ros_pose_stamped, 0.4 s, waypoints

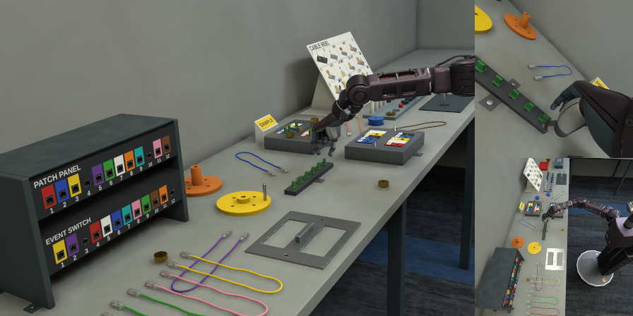R 641 -355 50, 0 0 -100, 99 -16 0, 13, tips 12 22 104, 13 57 105, 5 37 63, -8 34 56, -18 33 50. Base. Camera 256 1039 529, 40 -86 -32, -91 -40 -8
pose: {position: {x: 0.6406, y: -0.3554, z: 0.0499}, orientation: {x: 0.763, y: 0.646, z: -0.002, w: 0.000}}
gripper: {position: 0.0126}
thumb: {thumb_x: 0.0124, thumb_y: 0.0216, thumb_z: 0.1042}
index: {index_x: 0.0125, index_y: 0.0567, index_z: 0.1051}
middle: {middle_x: 0.0052, middle_y: 0.0368, middle_z: 0.0626}
ring: {ring_x: -0.0080, ring_y: 0.0338, ring_z: 0.0555}
little: {little_x: -0.0182, little_y: 0.0329, little_z: 0.0499}
base: {forward: 0.0000, left: 0.0000, turn_left: 0.000}

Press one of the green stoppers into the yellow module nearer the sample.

pose: {position: {x: 0.6407, y: -0.3561, z: 0.0449}, orientation: {x: 0.763, y: 0.646, z: -0.002, w: 0.000}}
gripper: {position: 0.0088}
thumb: {thumb_x: 0.0124, thumb_y: 0.0263, thumb_z: 0.1042}
index: {index_x: 0.0125, index_y: 0.0527, index_z: 0.1052}
middle: {middle_x: 0.0051, middle_y: 0.0367, middle_z: 0.0628}
ring: {ring_x: -0.0081, ring_y: 0.0345, ring_z: 0.0555}
little: {little_x: -0.0180, little_y: 0.0322, little_z: 0.0499}
base: {forward: 0.0000, left: -0.0001, turn_left: 0.000}
